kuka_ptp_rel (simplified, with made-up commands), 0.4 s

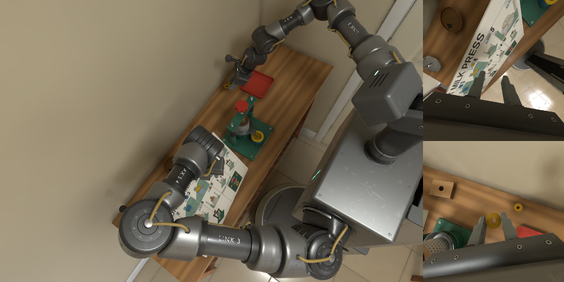R joints 96 40 -121 98 -36 -12 -67, 626 -242 989, 43 26 -87, 53 -85 1, 31. L joints 119 30 -111 128 -70 16 -57, 425 200 1131, 0 0 -100, -89 -45 0, 35. Torso joints 840. Base. Camera 191 359 1993, 32 -28 -91, -82 -56 -11

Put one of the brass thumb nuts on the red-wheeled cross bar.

R: PTP_REL {A1 6.58, A2 -4.04, A3 2.44, A4 5.86, A5 -3.50, A6 6.91, A7 -3.96}
R: GRIP(23.2)
L: PTP_REL {A1 0.04, A2 0.01, A3 0.02, A4 -0.01, A5 -0.01, A6 0.05, A7 -0.01}
